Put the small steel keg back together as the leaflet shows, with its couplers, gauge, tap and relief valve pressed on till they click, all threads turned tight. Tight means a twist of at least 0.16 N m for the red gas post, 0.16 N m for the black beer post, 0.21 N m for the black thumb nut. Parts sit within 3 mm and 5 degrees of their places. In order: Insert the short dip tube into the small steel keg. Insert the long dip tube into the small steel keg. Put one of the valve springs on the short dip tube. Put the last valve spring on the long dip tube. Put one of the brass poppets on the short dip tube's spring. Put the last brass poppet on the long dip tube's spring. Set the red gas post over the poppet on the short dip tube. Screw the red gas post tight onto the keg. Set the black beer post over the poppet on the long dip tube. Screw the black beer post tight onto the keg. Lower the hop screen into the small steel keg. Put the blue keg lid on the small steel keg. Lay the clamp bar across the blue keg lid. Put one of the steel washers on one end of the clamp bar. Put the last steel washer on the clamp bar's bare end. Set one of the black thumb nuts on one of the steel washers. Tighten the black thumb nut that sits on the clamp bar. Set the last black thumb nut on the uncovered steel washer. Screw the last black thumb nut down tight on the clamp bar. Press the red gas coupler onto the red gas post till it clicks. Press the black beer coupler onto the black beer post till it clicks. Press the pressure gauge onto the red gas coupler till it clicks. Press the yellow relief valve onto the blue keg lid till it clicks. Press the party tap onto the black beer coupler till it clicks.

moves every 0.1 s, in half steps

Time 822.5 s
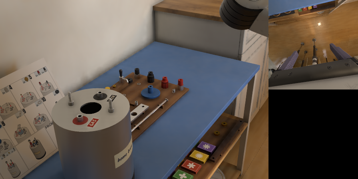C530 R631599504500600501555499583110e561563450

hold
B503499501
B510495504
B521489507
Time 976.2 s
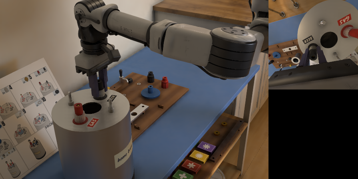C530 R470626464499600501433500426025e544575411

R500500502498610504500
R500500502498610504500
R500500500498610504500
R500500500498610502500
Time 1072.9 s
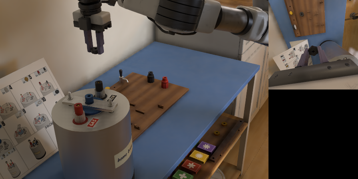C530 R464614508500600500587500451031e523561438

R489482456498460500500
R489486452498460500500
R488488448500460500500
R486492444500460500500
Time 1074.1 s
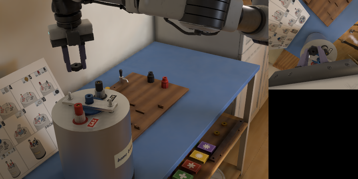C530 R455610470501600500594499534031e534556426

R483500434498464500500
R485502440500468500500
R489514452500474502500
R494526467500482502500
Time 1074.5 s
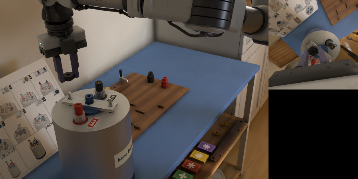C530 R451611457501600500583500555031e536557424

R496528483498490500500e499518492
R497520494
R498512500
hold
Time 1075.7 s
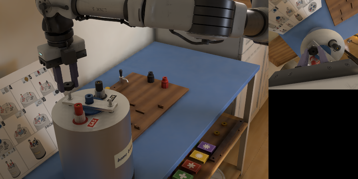C530 R451616455500600500581500559031e536560422

R500512500502498502500
R500512500502500502500
R500512500
R500512500
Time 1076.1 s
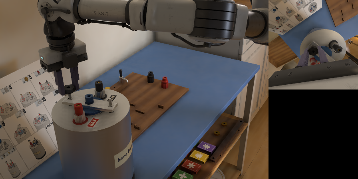C530 R451619455498600501580501559031e537561421

R500512500
R500512500
R500512500
R500510500
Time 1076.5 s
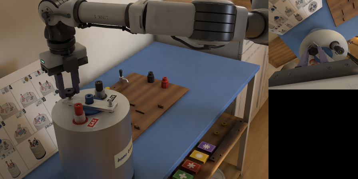C530 R451621455499600501580501559031e536562421

R500506500
hold
hold
R500502500500544500500
R500502500500586500500
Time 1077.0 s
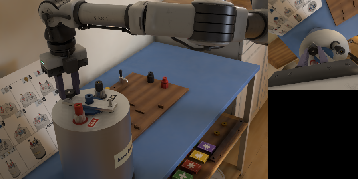C530 R451622455499600501586501551031e536563421

R500502500498608500500
R502502500498610500500
R502502500500610502500
R502502500500610500500
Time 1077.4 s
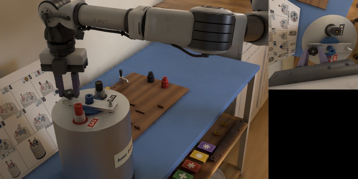C530 R451622455499600501597501476031e536566420

R502502500500610500500
R502502500500608502500
R502502500498608502500
R502502500498610500500
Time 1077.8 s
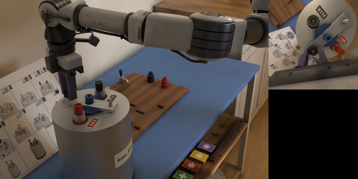C530 R451622455498600500552501415031e535569419

R502502500498610500500
R502502500498610500500
R502502500498610500500
R502502500498610500500
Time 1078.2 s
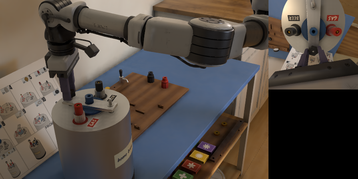C530 R451622455498600501477501403031e535572419

R502502500498610500500
R502502500498610500500
R502502500498610502500
R502502500498610502500
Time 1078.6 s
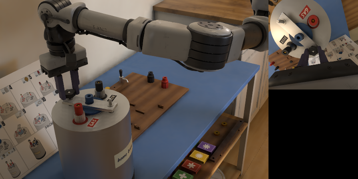C530 R451622455499600501415500447030e534574418

R502502500498610502500
R502502500498608502500
R500502500498608502500
R500502500498610502500
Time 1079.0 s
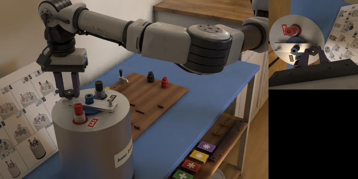C530 R451622455499600500402499522030e534576418

R500502500500610500500
R500502500500610500500
R500502500500610500500
R500502500500610500500
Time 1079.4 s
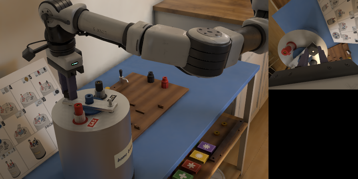C530 R451622455499600501447499585030e534578418

R500502500498608502500
R500502500498602502500
R500502500500566500500
R500502500498526500500
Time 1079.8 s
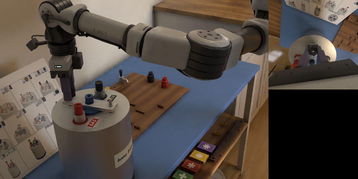C530 R451622455499600501510499599030e534579418

hold
hold
R500502500500500500511
hold
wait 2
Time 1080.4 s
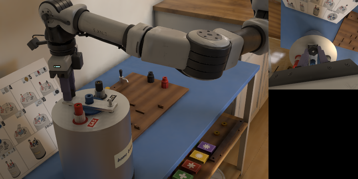C530 R451622455498600501512500599030e534579418

hold
hold
R500500500500492500500
R500500500500456500500
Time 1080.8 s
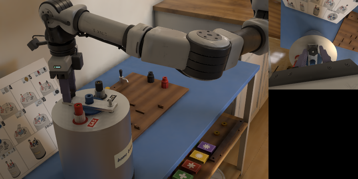C530 R451622455499600501510500599041e534579418

R500500500500418500500e500502500
R500500500500396500500
R500500500502390500500
R500498500502390500500
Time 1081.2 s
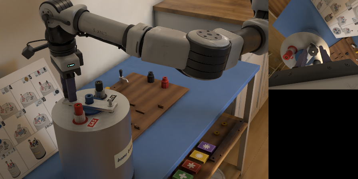C530 R451622455498600500446499584041e534579418

R500500500502390500500
R500500500502390500500
R500500500502390500500
R500498500500390498500
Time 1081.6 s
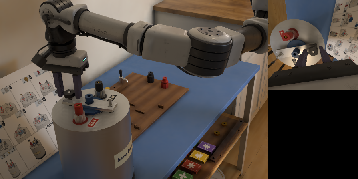C530 R451622455498600501402498522041e534577418

R500500500500390498500
R500500500502390500500
R500500500502392500500
R500500500500392500500
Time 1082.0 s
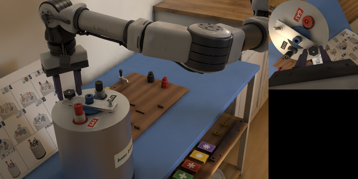C530 R451622455499600501416499446041e535575418

R500500500500390500500
R500500500502390500500
R500500498502390500500
R500500498500390500500e502494500
